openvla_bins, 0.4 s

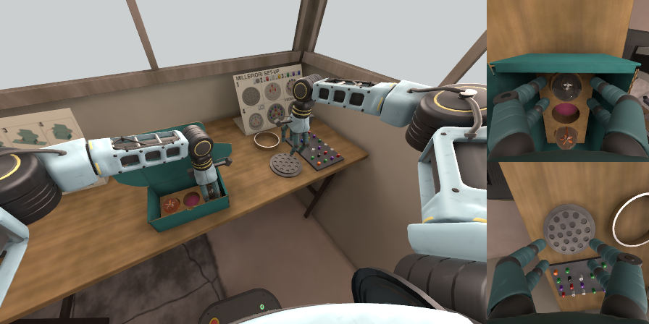R 193 -70 647, 0 69 72, -26 -70 67, 61, tips 19 -39 131, 19 39 131, -19 39 131, -19 -39 131. L -122 98 584, 0 68 73, 37 68 -63, 60, tips 19 39 130, 19 -38 131, -19 -37 131, -19 38 131. Base. Camera 1350, 0 -69 -73

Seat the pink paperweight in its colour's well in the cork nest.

128 128 128 128 128 128 141 128 128 128 128 128 128 128 128 128 128 128 128 103 114 78 132 139 119 141 128 127 128 128 129 128 128 129 128 128 126 128 128 128 128
